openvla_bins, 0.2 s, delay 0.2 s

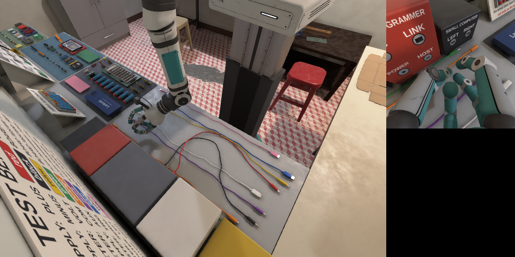R -247 -7 782, -80 49 35, 32 -14 94, 12, tips 0 -8 146, 28 -9 147, 7 10 147, 12 -17 93, -16 -5 147. Base. Camera 669, -3 -60 -80

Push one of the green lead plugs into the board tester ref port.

115 134 129 128 127 127 19 128 128 128 128 128 128 128 128 128 128 128 128 128 128 128 128 128 128
